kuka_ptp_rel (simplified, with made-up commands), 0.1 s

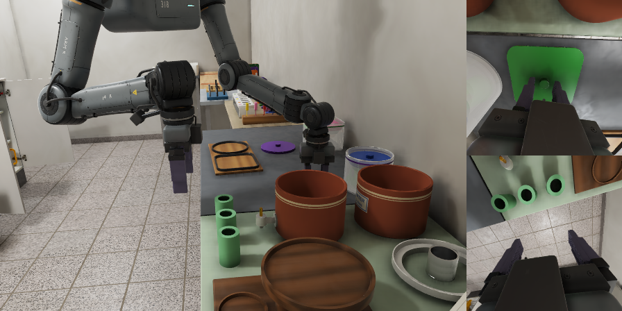R joints -21 15 1 126 46 -111 -64, 290 -350 186, 0 0 -100, 42 -91 0, 94. L joints 17 -7 -22 62 -1 -81 -44, 490 51 33, 0 0 -100, -93 -36 0, 37. Torso joints 577. Base. Camera 698 -945 488, -41 85 -34, 91 42 -4

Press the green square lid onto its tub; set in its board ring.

L: PTP_REL {A1 0.15, A2 -0.10, A3 0.08, A4 -0.73, A5 0.06, A6 0.46, A7 0.13}
